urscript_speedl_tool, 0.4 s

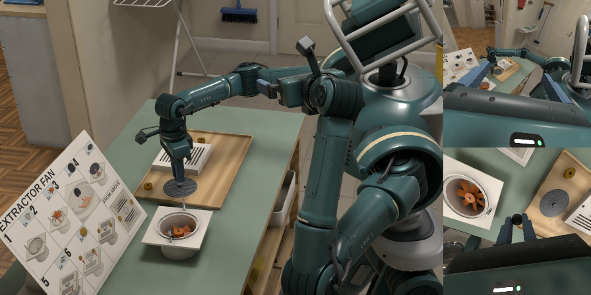R -163 951 1393, 1 100 1, -41 0 91, 21. L 106 530 1079, -28 27 92, 96 0 29, 110. Base. Camera 1091, -3 53 85, 100 5 0

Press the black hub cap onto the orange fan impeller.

speedl(in_tool([0.098, -0.201, -0.001, 0.00, 0.01, -0.32]), a=5) # right
rq_move(255) # right
speedl(in_tool([0.000, 0.000, 0.000, 0.00, 0.00, 0.00]), a=5) # left
rq_move(0) # left
set_base([0.000, 0.000, 0.000])
